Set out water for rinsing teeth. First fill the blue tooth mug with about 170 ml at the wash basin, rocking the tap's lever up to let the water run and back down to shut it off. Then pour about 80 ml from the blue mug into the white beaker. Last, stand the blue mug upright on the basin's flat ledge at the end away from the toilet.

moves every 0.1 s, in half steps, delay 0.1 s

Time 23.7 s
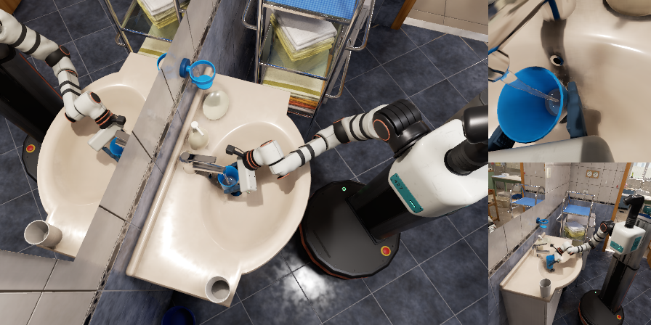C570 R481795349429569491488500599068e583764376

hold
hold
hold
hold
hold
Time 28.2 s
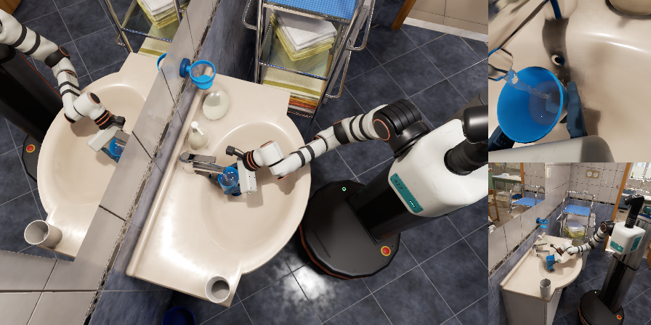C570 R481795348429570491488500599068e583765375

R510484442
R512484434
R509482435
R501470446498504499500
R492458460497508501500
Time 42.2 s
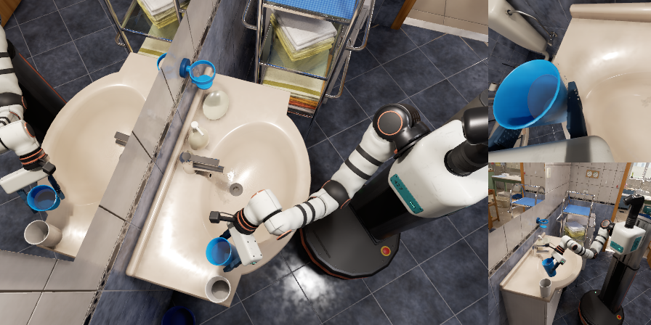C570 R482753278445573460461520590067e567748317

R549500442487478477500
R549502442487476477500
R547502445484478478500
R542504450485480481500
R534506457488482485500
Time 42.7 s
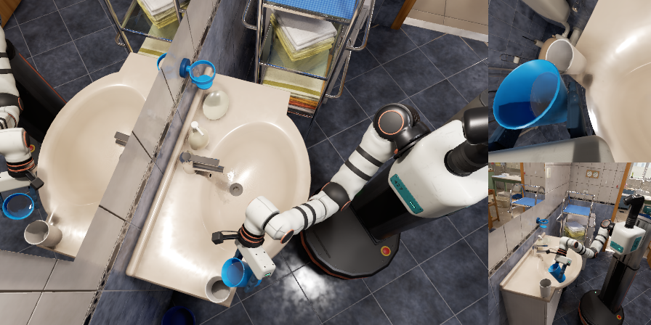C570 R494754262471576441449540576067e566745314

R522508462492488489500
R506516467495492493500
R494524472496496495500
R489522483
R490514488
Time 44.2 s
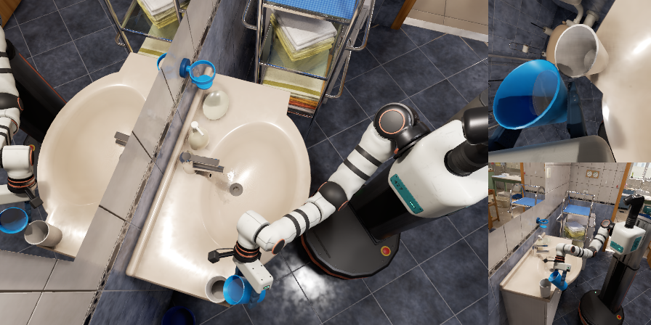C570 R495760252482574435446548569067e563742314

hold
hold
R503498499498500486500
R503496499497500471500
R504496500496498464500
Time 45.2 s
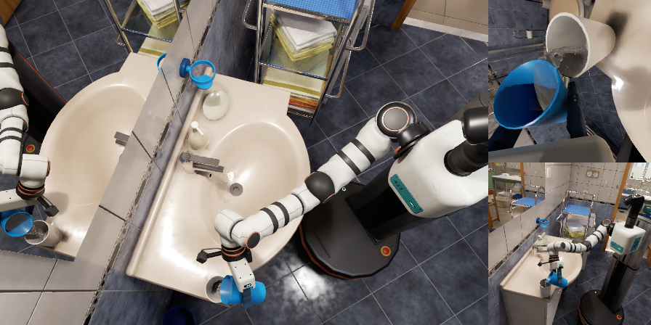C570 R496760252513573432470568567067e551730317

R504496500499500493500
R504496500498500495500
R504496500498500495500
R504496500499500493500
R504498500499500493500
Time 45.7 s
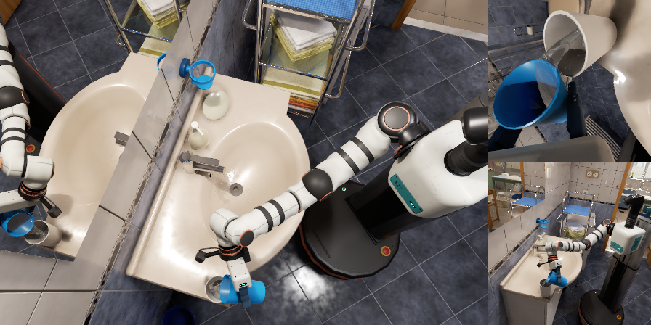C570 R497759252517571432475570567067e549728318

R504496500498500495500
R503494499498500495500
R504496500501500494500
R504496500501500494500
hold
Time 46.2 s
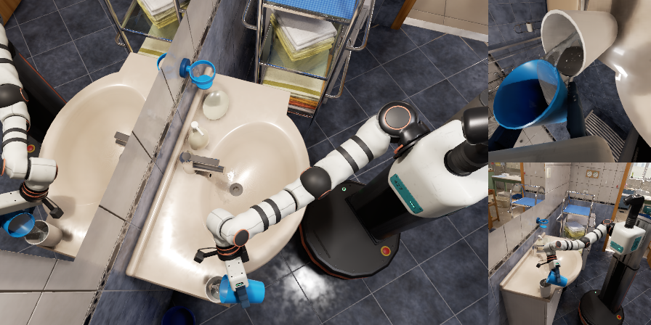C570 R497759252522570432479572567067e548724318

R501502498501500512500
R498506499501500528500
R497506501502500535500
R497502501504500536500
R498500499504500536500
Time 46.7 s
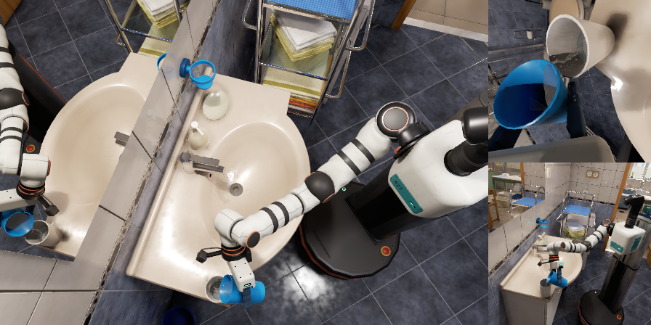C570 R496760252507574433465565567067e552732317

R498500499502500535500
R498502499502500535500
R500500500503500533500
R503498499502500522500
hold
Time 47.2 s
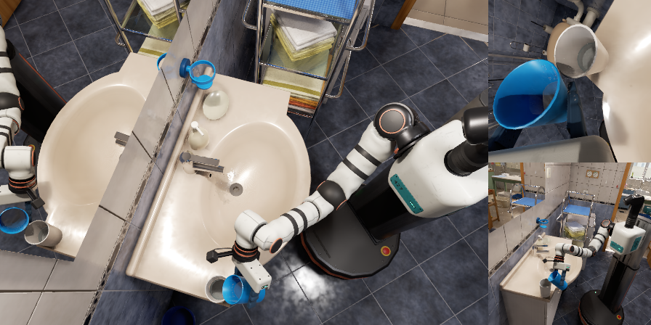C570 R495760252483574435447549569067e562742314

hold
hold
hold
hold
hold
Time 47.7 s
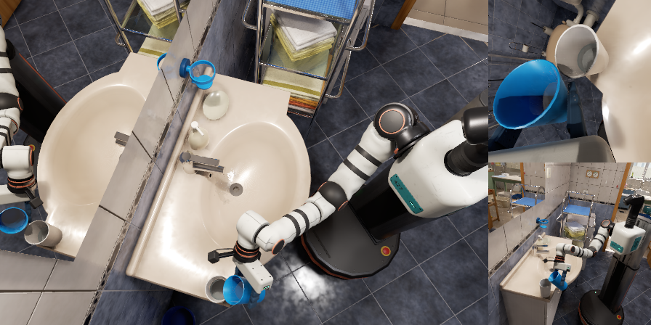C570 R495760252482574435446548569067e563742314

R503492499e497490501
R503478499e497478501
R503464499e497466501
R503452499e498458499
R503448499e496454498
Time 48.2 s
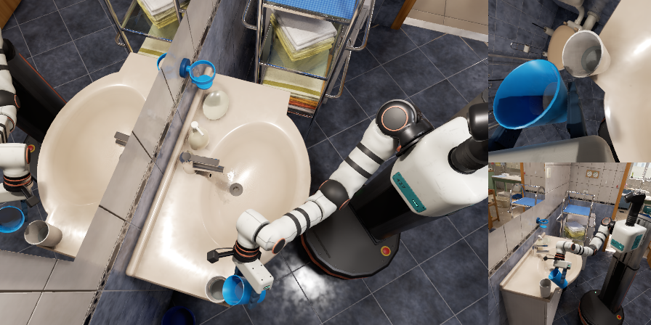C570 R495755252482574435446548569067e563738314

R502454501e497458501
R504460502e499460502
R504458500e500458500
R503454499e498456499
R503458499e497458501
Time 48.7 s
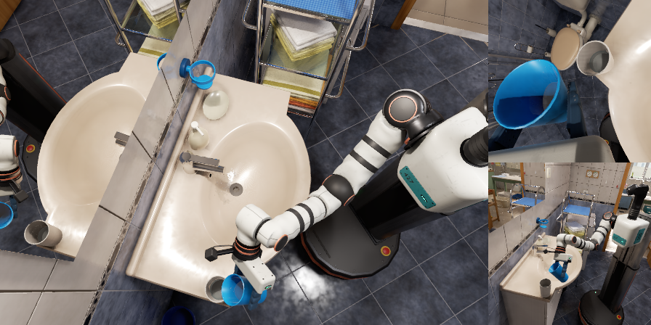C570 R495742252482574435446548569067e563726314

R503458499e499458502
R503456499e500458500
R503456499e498458499
R504464500e499462502
R504478500e501472503
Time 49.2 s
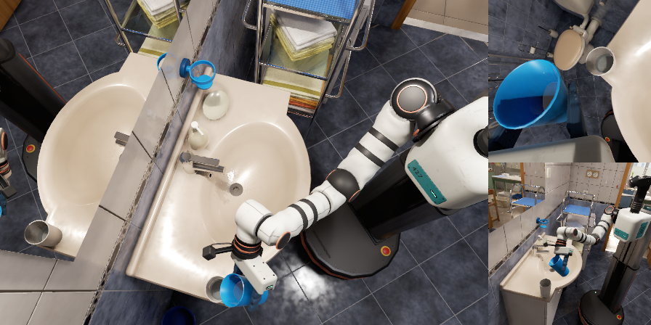C570 R495730252482574435446548569067e563714313

hold
hold
R502498501
hold
hold
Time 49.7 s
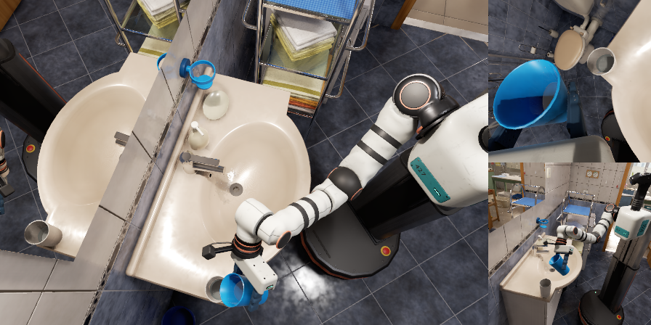C570 R495729252482574435446548569067e563711314

R499498506501502503500
R493500517502504505500
R488502532503508508500
R480502546505512512500
R471502564509518518500
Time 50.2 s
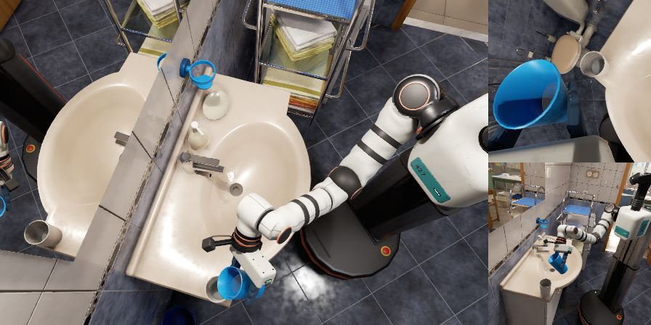C570 R491730259474574438448543574067e564714316

R467504575510522523500
R468506583509522525500
R471506586511522526500
R476506589511524526500
R480504589511524526500
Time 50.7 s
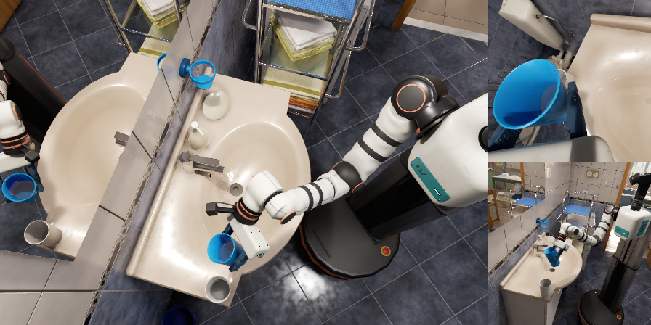C570 R482732282445569453457524587067e570724324

R486506587512524524500
R491506590512526524500
R499508597510526523500
R506508600511526522500
R512510601510528519500
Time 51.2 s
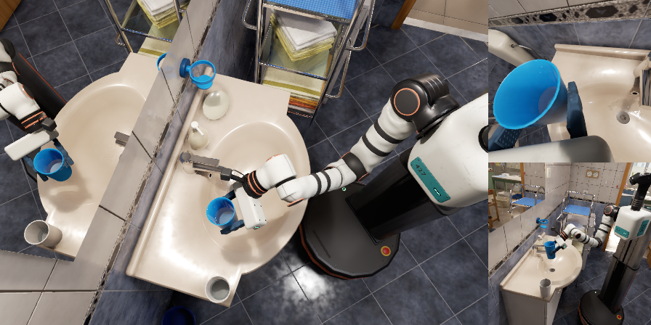C570 R480734306424560473473509596067e578732333

R519514602507530517500
R525516603507530513500
R529518603507530508500
R534520604503532506500
R536522600503532504500
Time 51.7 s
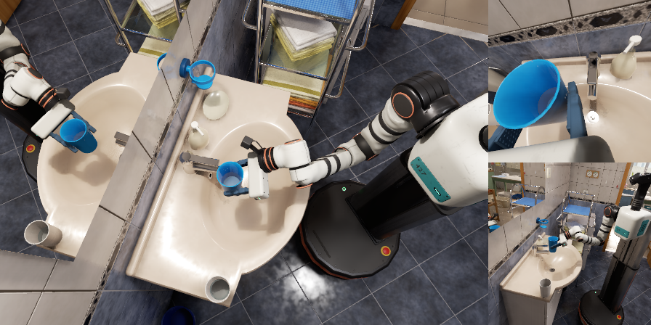C570 R486738335414551499499501600067e590738351

R534524599502532501500
R532524598502534501500
R532526598502534501500
R531528595500534500500
R530528594501534498500
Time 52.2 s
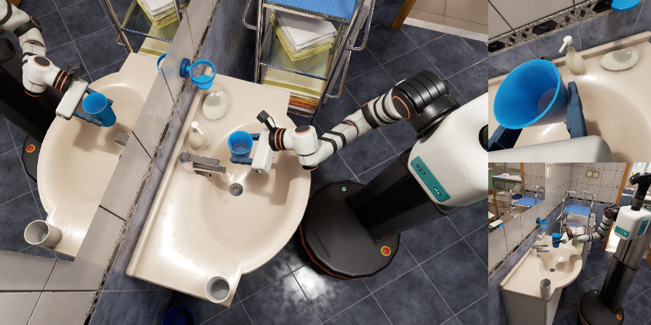C570 R496746365418550527532501595067e598733381

R529528596503534499500
R530528597502536501500
R529528599502536501500
R531530600503538499500
R530530597503538499500
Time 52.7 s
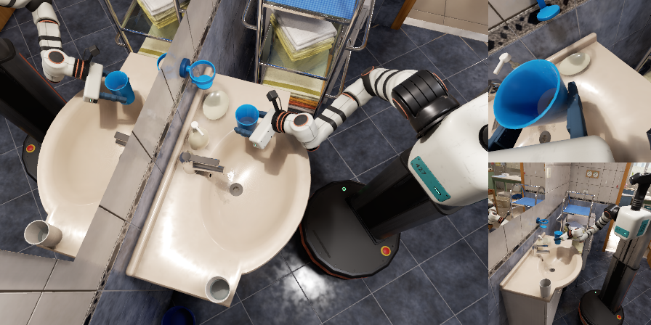C570 R504754392431550553561500579067e596720400

R530528597502538501500
R532528594502538501500
R531528586502536501500
R528526576500534500500
R523522559500528500500
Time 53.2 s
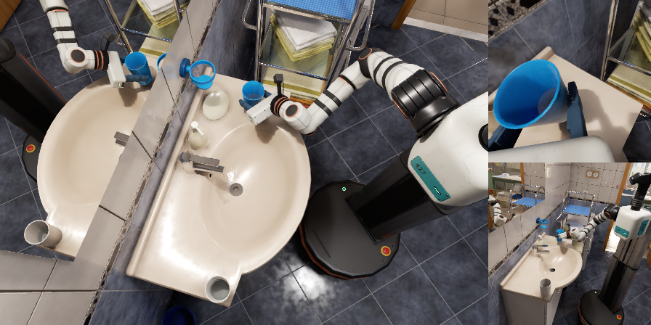C570 R511762415450549571582500557067e593713406

R519520542500522500500
R514522525500516500500
R509526514498510499500
R504524505
R501516498
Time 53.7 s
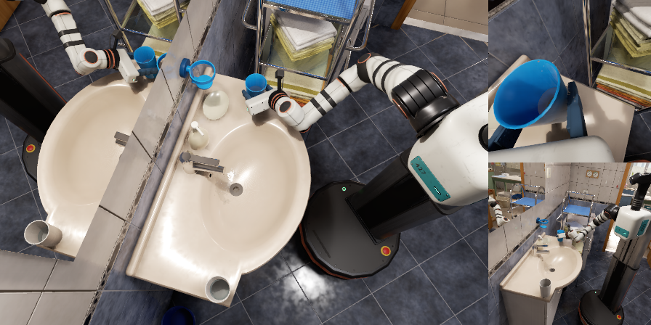C570 R514768424463550578590499544067e593716404

R501508498
R501502498
R501498498501500503500
hold
hold
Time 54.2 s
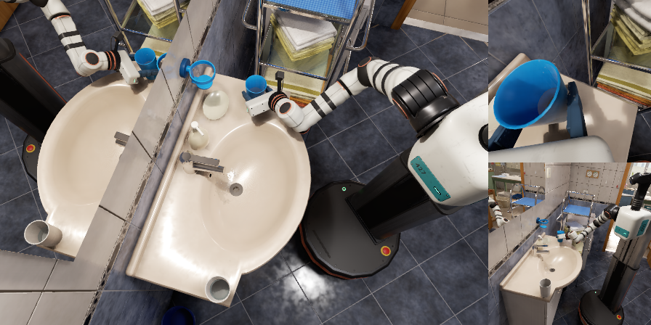C570 R514770424462550578590500544067e594718402

R501500498500500500529
hold
hold
hold
hold
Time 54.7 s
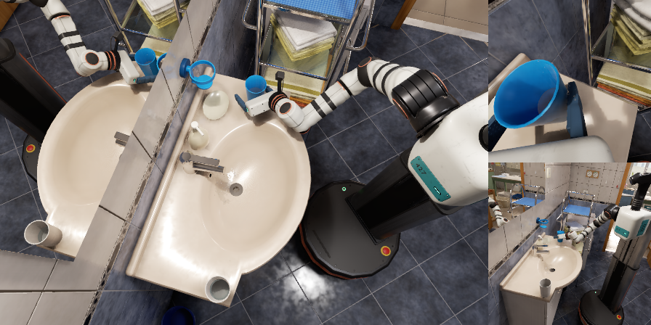C570 R514770424462550578590500544096e594718402

R509498500
R516496499
R517490489
R518480474
R524470454
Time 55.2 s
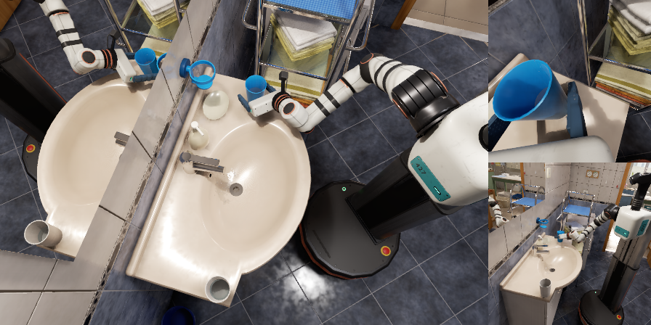C570 R518769422462550578590501544096e595716404

R532460440
R535452433
R534448434
R525446448
R518448462
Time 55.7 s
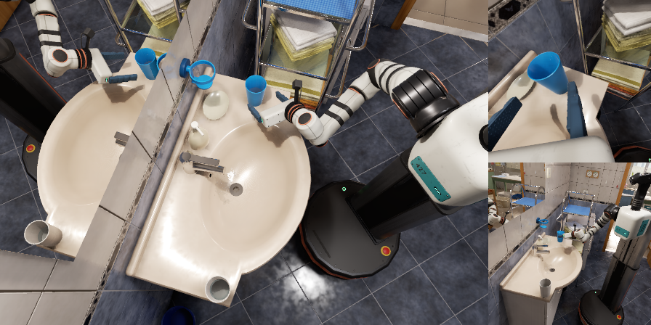C570 R527755405461550577590501544096e602720401

R510462476
R505476487
R502488492
hold
hold
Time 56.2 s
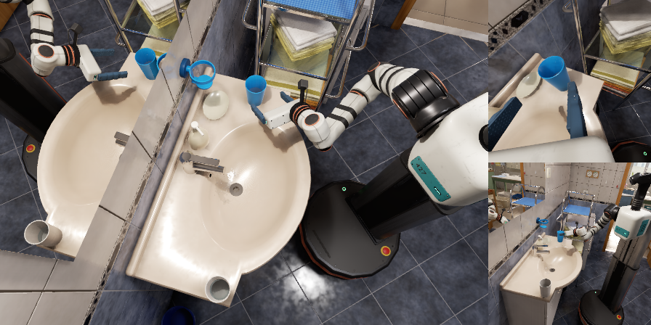C570 R528749401462550578590501544096e602721400

hold
hold
hold
R498500495
hold
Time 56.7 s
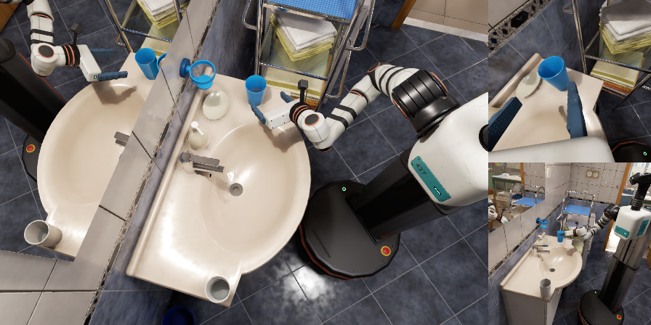C570 R528749401462550578590500544096e602721400

hold
hold
hold
hold
hold
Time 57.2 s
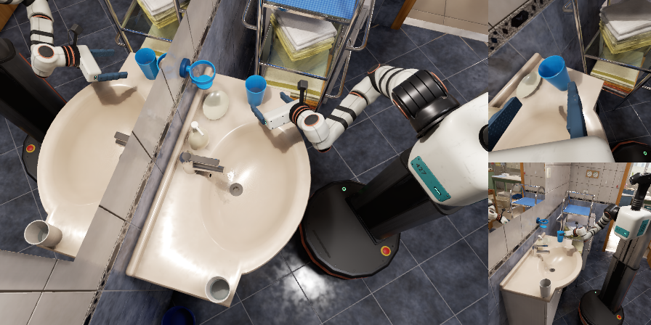C570 R528749401462550578590500544096e602722399

hold
hold
hold
hold
hold
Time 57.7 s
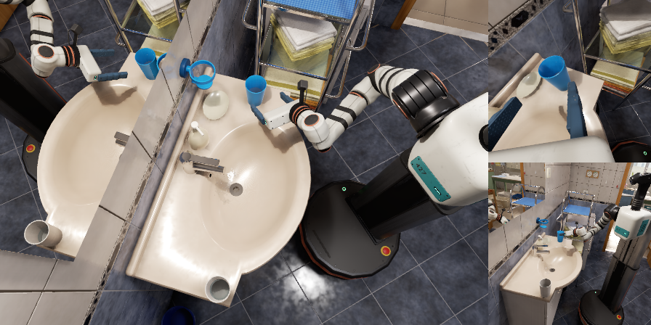C570 R528749401462550578590500544096e602722399

hold
hold
hold
hold
hold
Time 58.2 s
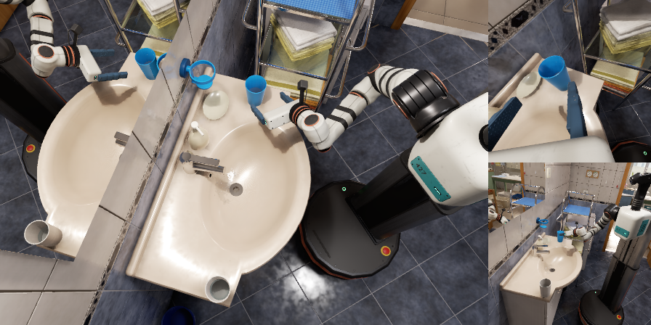C570 R528749401462550578590500544096e602722399

done
